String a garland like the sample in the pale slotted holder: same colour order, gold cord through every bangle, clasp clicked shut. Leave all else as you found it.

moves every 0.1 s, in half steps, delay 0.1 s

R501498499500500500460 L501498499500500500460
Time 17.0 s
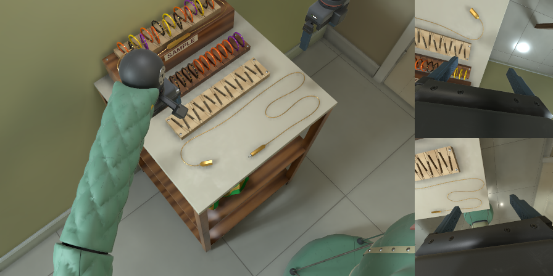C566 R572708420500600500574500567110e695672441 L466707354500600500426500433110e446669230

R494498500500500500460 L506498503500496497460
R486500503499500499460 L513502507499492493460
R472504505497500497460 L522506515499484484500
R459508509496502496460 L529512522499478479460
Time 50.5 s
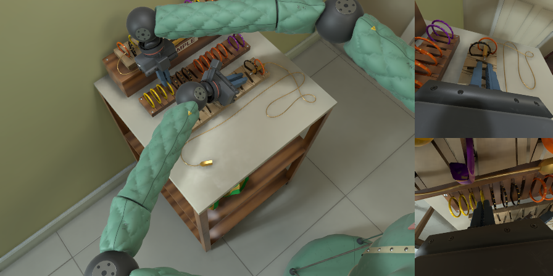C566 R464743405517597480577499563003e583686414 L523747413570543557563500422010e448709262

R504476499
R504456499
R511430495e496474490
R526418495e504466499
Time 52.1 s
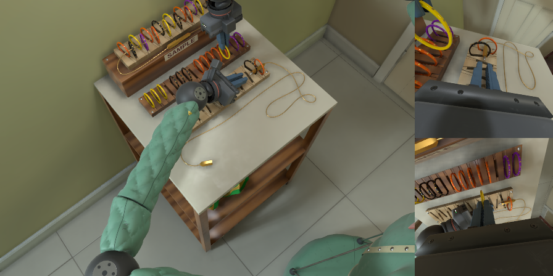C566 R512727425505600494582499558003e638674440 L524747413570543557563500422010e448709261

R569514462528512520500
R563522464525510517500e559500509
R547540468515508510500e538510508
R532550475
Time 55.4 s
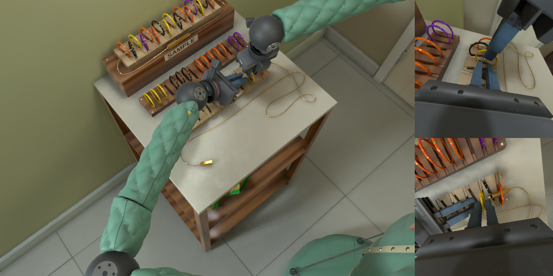C566 R528743415491598515587500550011e654679443 L523747413570543557563500422010e448709261

R500468503499498499500
R495472527492496494500e483496497
R488484556483492488500e479506498
R482492579476490484500
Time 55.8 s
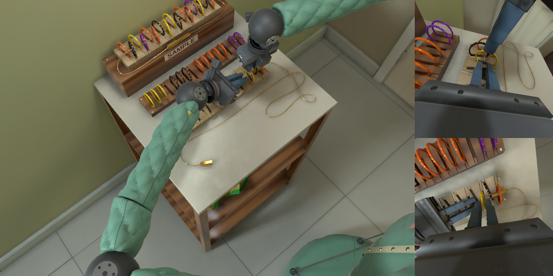C566 R528738419494599511586500552011e653677443 L524747413570543557563500422010e448709261

R482494590473488481500
R480494594473488481500
R480496592473488481500
R485500582476490484500e427522490
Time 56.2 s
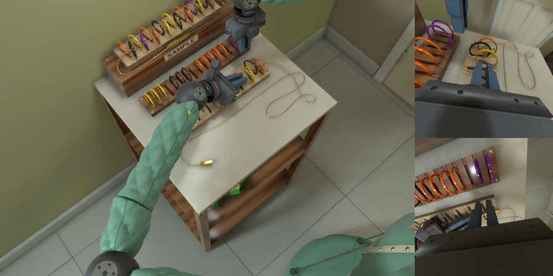C566 R523737436505600494581499558011e648680443 L523747413570543557563500422010e448709261

R486502566480492488500e432514488
R492502538490496493500e449516491
R498504513497498497500e468518495
hold
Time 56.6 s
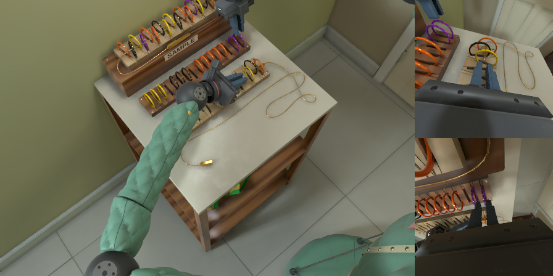C566 R520739450516597479578501563011e638683441 L523747413570543557563500422010e448709261

hold
hold
R501498499
hold
hold
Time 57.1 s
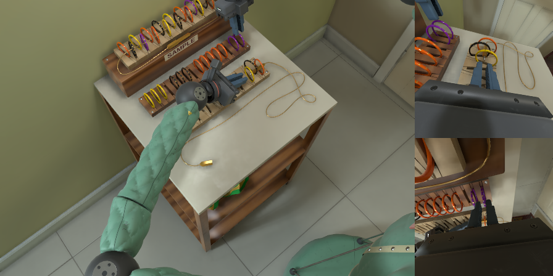C566 R520739450516597480578500563011e638683441 L523747413570543557563500422010e448709261

R501506499 L518498510
R501516499 L534500523
R501518499 L536502526
R501512499 L524500519
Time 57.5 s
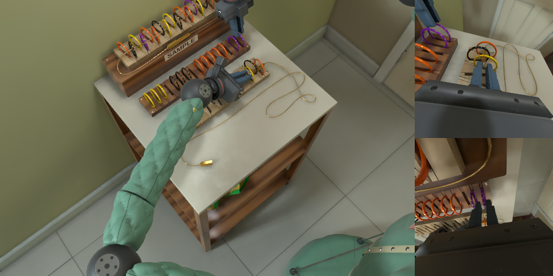C566 R520742450516597480578500563011e638685441 L528748417570543557563500422010e449709266

L513496507
R501498496 L504496499
hold
hold
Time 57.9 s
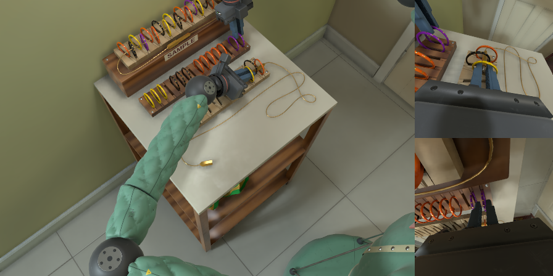C566 R520743450516597480578500563011e638685441 L530748418570543557563500422010e449709268

hold
hold
hold
L501498499
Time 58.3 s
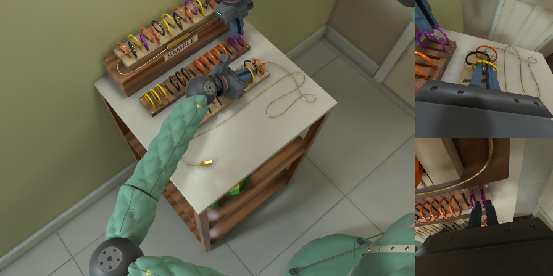C566 R520743450516597480578500563011e638685441 L530748418570543557563500422010e449709268

hold
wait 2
R501496499501500499489 L501496499500500500490
hold
hold
